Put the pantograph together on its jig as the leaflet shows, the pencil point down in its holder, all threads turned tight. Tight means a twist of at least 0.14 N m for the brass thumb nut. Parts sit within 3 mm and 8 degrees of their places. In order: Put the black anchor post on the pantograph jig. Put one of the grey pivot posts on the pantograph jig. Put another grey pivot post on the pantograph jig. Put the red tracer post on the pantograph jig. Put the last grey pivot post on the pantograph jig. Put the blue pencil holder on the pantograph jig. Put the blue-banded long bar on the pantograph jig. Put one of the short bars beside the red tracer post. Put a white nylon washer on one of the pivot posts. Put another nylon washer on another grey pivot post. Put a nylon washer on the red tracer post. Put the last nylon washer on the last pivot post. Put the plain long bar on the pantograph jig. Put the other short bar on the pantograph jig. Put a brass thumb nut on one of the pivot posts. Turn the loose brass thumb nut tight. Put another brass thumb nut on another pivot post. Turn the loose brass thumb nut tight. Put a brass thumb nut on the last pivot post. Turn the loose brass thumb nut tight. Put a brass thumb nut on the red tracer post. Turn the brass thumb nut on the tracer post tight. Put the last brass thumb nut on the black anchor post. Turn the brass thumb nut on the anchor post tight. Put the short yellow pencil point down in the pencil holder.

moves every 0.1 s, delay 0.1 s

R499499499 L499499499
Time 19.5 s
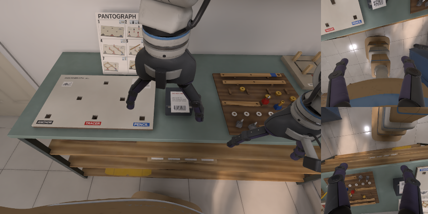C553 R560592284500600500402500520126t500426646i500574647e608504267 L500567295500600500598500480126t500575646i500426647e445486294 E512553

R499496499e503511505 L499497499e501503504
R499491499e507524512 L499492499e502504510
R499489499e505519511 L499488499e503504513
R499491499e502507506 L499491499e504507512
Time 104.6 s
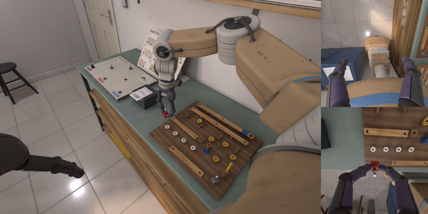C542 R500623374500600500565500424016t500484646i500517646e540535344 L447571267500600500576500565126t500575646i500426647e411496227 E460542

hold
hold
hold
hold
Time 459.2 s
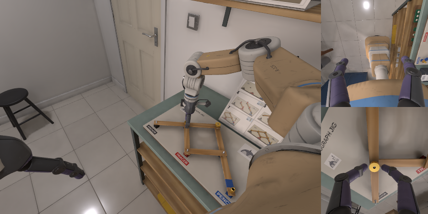C542 R530644377499600500508500400032t500475646i500524647e563546344 L446573268500600499576500565126t500575646i500426647e410497228 E460542

R500498498500440499500
R500498499500440500500
R501498499501440500500e498498500
R501498498501441500500e500502500
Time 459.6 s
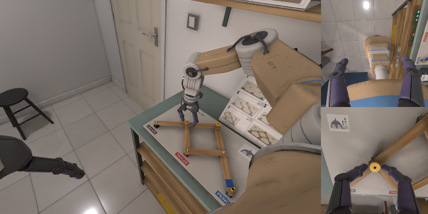C542 R530644377500600500582500442032t500475646i500524647e561542344 L446573268500600499576500565126t500575646i500426647e410497228 E460542

R501498498500441500500
R500498498500443500500t500505500i500495500e497502501
R499498499500463500500
R500499498500485500500t500505500i500495500
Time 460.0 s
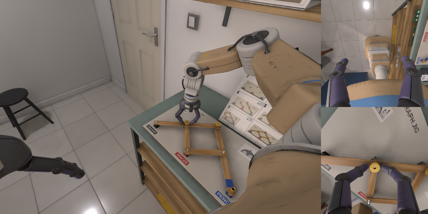C542 R530644377500600500599500511026t500479646i500521647e561543344 L446573268500600499576500565126t500575646i500426647e410497228 E460542

Rt500501500i500498500
Rt500503499i500494498
Rt500506498i500490497
R500498498500504500500
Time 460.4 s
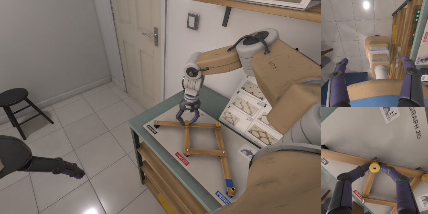C542 R530644377500600500599500513022t500480646i500519646e561543344 L446573268500600499576500565126t500575646i500426647e410497228 E460542

R500498498500524500500t500507498i500491497
R500498498500546500500
R500498498500558500500i500491497
R500498498500561500500
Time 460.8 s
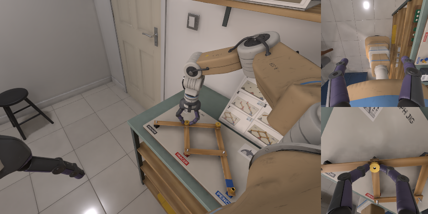C542 R530644377499600500591500459020t500482646i500518646e563545344 L446573268500600499576500565126t500575646i500426647e410497228 E460542

R500498498500560500500
R500498498500561500500
R500498498500560500500
R500498498500561500500
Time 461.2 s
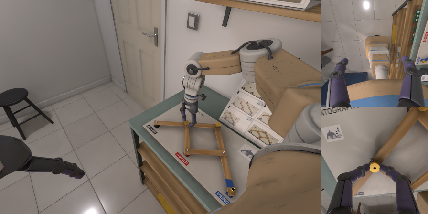C542 R530644377499600500528500404020t500482646i500518646e564548343 L446573268500600499576500565126t500575646i500426647e410497228 E460542

R500498498500560500500
R500498498500560500500
R500498498499560500500
R500498498499560500500
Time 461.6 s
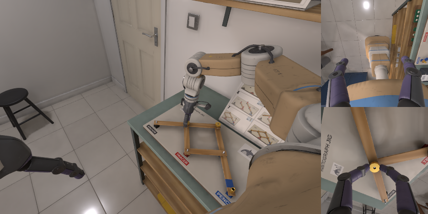C542 R530644377500600500444500417019t500482646i500518646e565551343 L446573268500600499576500565126t500575646i500426647e410497228 E460542

R499498498500560500500e497504500
R499498498500560500500
R499498499500561500500
R500498499500560500500
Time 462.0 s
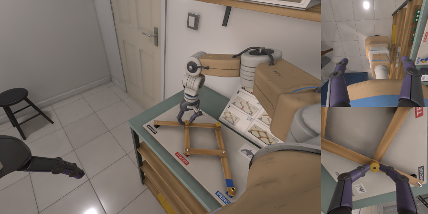C542 R530644377500600500401500488019t500482646i500518646e565553342 L446573268500600499576500565126t500575646i500426647e410497228 E460542

R500498498500561500500
R500499498500561500500e496504500
R500499498500559500500
R500498498500560500500e497501500
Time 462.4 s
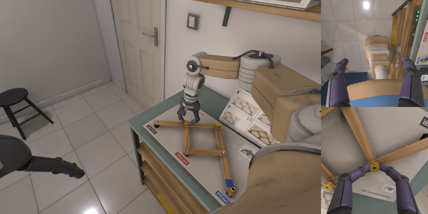C542 R530644377500600500427500568019t500482646i500518646e564555342 L446573268500600499576500565126t500575646i500426647e410497228 E460542

R500498498500561500500e498498500
R500498499501561500500
R500498498501561500500
R500499498500557501500
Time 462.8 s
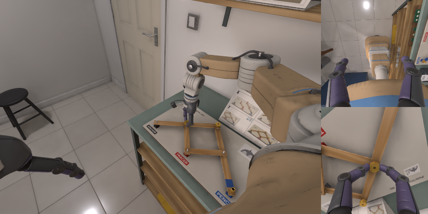C542 R530644377500600500506500600019t500482646i500518646e565556342 L446573268500600499576500565126t500575646i500426647e410497228 E460542

R500499498500536501500
R500498498500514500500
hold
hold
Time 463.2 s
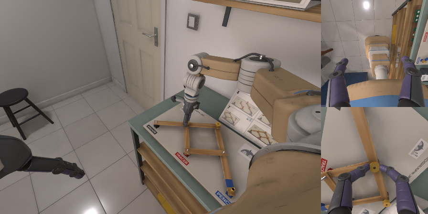C542 R530644377500600500538500593019t500482646i500518646e565557342 L446573268500600499576500565126t500575646i500426647e410497228 E460542

Rt500504498i500494498
Rt500501500i500498500
Rt500499500i500501500
Rt500497500i500503500
Rt500496500i500505500
hold
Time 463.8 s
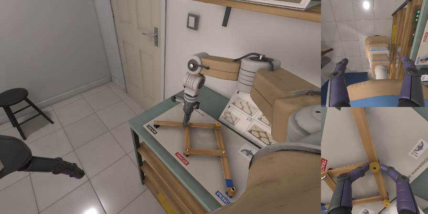C542 R530644377500600500537500593024t500479646i500520646e565557342 L446573268500600499576500565126t500575646i500426647e410497228 E460542

Rt500497500
hold
R500498498500496500500i500501500
R500498498500476500500t500499500
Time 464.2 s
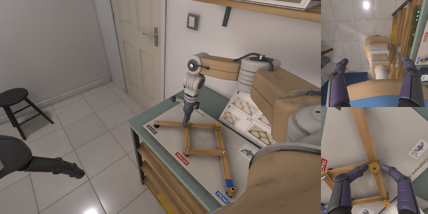C542 R530644377500600500537500593031t500476646i500524646e565557342 L446573268500600499576500565126t500575646i500426647e410497228 E460542

R500498499501455500500
R500498499501444500500e497494502
R500498498500441500500
R500498498500440500500
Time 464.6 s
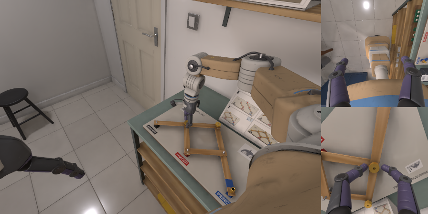C542 R530644377500600500475500597032t500475646i500524647e565555342 L446573268500600499576500565126t500575646i500426647e410497228 E460542

R499498498500440500500
R500498498500441500500
R500498498500441500500e496492502
R500498498501441500500
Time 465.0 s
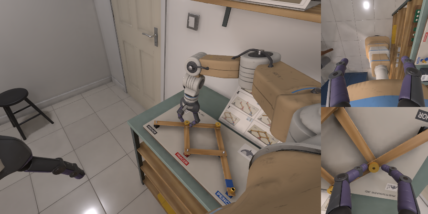C542 R530644377500600500410500544032t500475646i500524647e564553343 L446573268500600499576500565126t500575646i500426647e410497228 E460542

R500498498501442500500
R500498498500441499500
R500498498500441499500
R500498498500441500500
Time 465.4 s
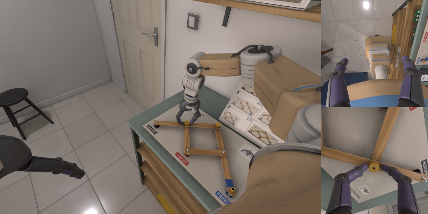C542 R530644377500600500408500462032t500475646i500524646e564550343 L446573268500600499576500565126t500575646i500426647e410497228 E460542

R500498498500440500500e495492502
R500498498500440500500
R500498498500441500500
R500498498501441500500
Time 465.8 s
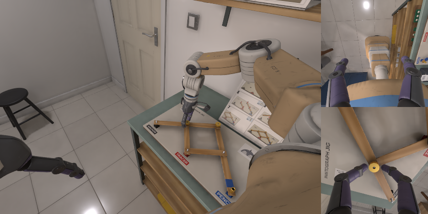C542 R530644377500600500469500405032t500475646i500524646e563547344 L446573268500600499576500565126t500575646i500426647e410497228 E460542

R501498499501442500500
R501498499500441500500
R500498498500442500500e492491502
R500498498501440500500
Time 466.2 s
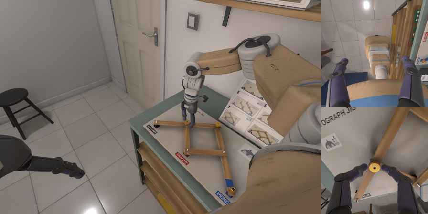C542 R530644377500600500552500414032t500475646i500524646e562544344 L446573268500600499576500565126t500575646i500426647e410497228 E460542

R500498498501446500500t500504500i500495500e496498502
R500498498500465500500
R500498499500487500500t500504500i500495500
Rt500504500i500496500
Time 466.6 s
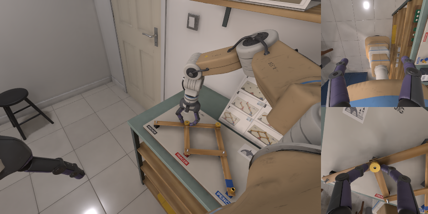C542 R530644377500600500592500461025t500479646i500521647e561543344 L446573268500600499576500565126t500575646i500426647e410497228 E460542

Rt500501500i500497499
R500498498t500503499i500493498
R500498498500504500500t500505498i500491497
R500498498500524500500
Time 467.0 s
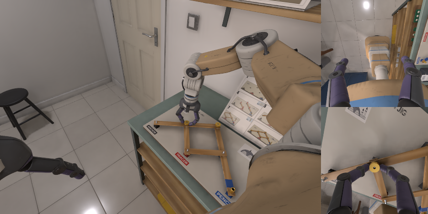C542 R530644377500600500592500461021t500480646i500518646e561543344 L446573268500600499576500565126t500575646i500426647e410497228 E460542

R500498498500546500500t500506498i500491497
R500498498500558500500
R500498498500560500500
R500498498500561500500
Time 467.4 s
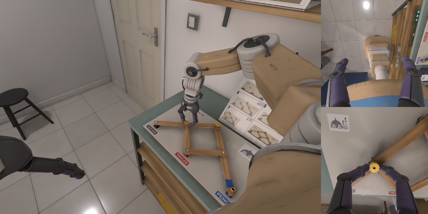C542 R530644377500600500550500414020t500481645i500518646e563546344 L446573268500600499576500565126t500575646i500426647e410497228 E460542

R500498498500560500500
R500498498500561500500
R500498498500559500500
R500498498500559500500
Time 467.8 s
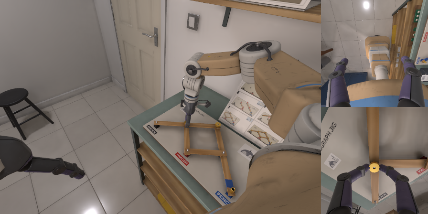C542 R530644377500600500466500406019t500481645i500517646e564550343 L446573268500600499576500565126t500575646i500426647e410497228 E460542

R499498498500559500500
R500498498500560500500e496504501
R500498498500559500500
R499498499500560500500
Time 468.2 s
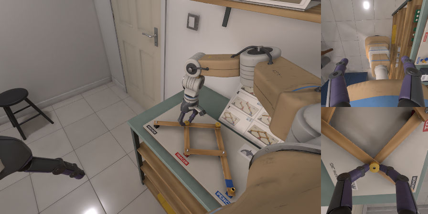C542 R530644377500600500407500464019t500481645i500517646e564552343 L446573268500600499576500565126t500575646i500426647e410497228 E460542

R499498498500561500500
R500498498500560501500
R500498498500557501500
R500498498500536500500
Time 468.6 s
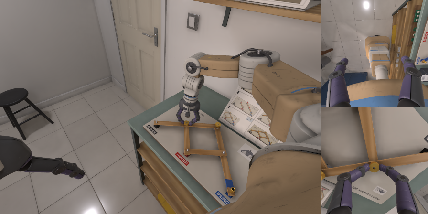C542 R530644377500600500412500547019t500481645i500517646e565555342 L446573268500600499576500565126t500575646i500426647e410497228 E460542

hold
R500498498500502500500
hold
R500498498500501500500t500508497i500489496
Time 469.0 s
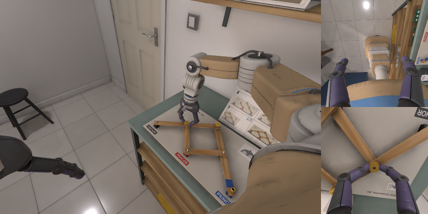C542 R530644377500600500424500565019t500481645i500517646e564555342 L446573268500600499576500565126t500575646i500426647e410497228 E460542

R500498498501507500500t500516494i500478491
R500498498501513500500t500523489i500467483
R500498498500517500500t500523489
R500498499500518500500t500523489i500467482
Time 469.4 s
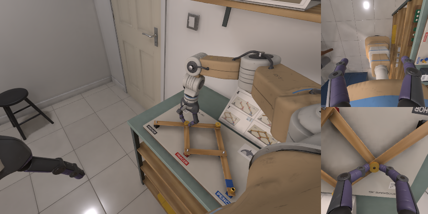C542 R530644377500600500433500574017t500482645i500516646e565556342 L446573268500600499576500565126t500575646i500426647e410497228 E460542

R500498499500517500500
R500498498500517500500
R500498498500517500500
R500498498500518500500e497499501
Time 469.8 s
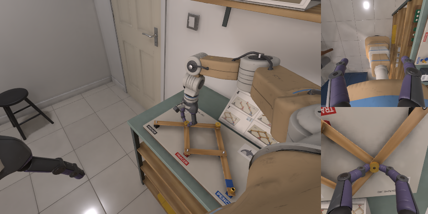C542 R530644377500600500454500589017t500482645i500516646e564556342 L446573268500600499576500565126t500575646i500426647e410497228 E460542

R500498498501518500500
R500498498501517500500e499495501
R500498498500517500500
R499497498500518500500
